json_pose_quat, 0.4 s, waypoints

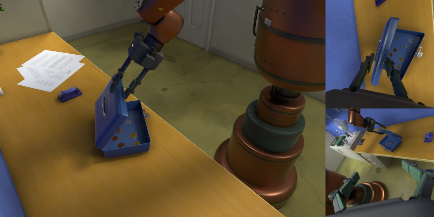R 593 -128 363, -4 80 -60, 95 -15 -26, 138. L 717 340 208, 57 20 -80, -76 -24 -61, 39. Camera 524 958 653, 6 -76 -64, -100 -8 0
{"right": {"position": [0.593, -0.128, 0.363], "rotation": [0.368, -0.717, -0.537, -0.250], "gripper": 0.138}, "left": {"position": [0.717, 0.340, 0.208], "rotation": [0.262, -0.766, 0.558, -0.184], "gripper": 0.039}}

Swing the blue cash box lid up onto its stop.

{"right": {"position": [0.593, -0.128, 0.362]}, "left": {"position": [0.796, 0.366, 0.221], "rotation": [0.200, -0.767, 0.576, -0.197]}}
